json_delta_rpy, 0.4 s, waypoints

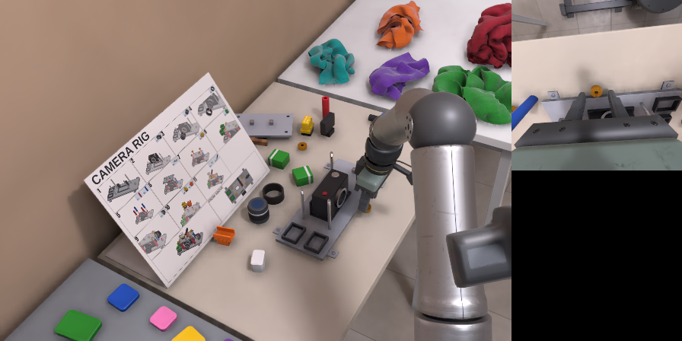R 388 -460 41, 17 0 -99, 0 100 0, 42. Base. Camera -17 444 1063, 46 -57 -68, -83 -55 -10

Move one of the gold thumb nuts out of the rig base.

{"arm": {"position": {"x": 4.3, "y": -0.9, "z": -27.4}}}
